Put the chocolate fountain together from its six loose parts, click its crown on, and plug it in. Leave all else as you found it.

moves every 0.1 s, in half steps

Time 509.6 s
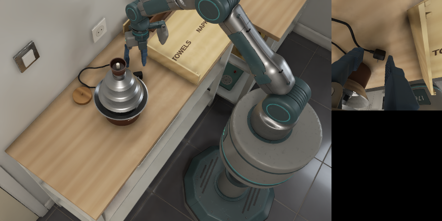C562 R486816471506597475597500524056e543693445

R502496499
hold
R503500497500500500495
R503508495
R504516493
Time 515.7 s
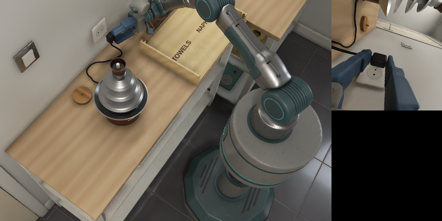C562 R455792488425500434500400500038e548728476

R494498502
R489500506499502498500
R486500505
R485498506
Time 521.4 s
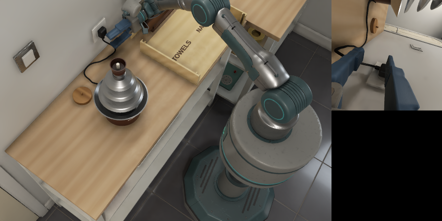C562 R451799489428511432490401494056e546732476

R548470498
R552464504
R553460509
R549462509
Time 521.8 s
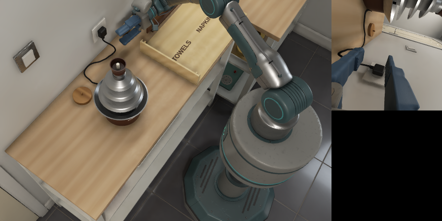C562 R462792490428511432490401494056e552722477

R537468508
R525478504
R514490500
R505494497
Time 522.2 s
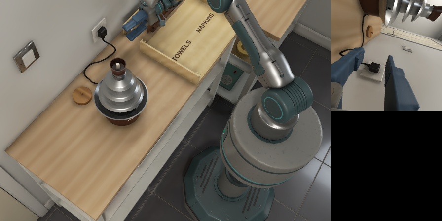C562 R467788492428512432490401493056e555717477

hold
hold
hold
hold
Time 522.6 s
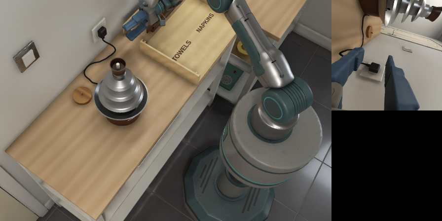C562 R467788491428512432490401493056e555717477

hold
hold
hold
hold
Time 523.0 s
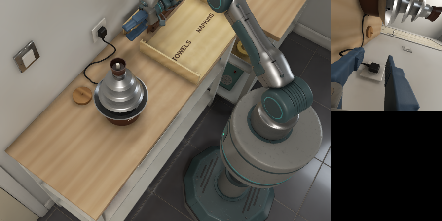C562 R467788491428512432490401493056e555717477

done
